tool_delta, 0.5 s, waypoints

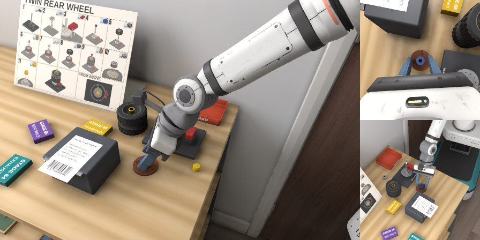R -63 460 415, -47 88 5, 10 0 99, 42. Camera 492, 3 63 77, 100 -4 0

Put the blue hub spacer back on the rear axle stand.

R500500501500500500460
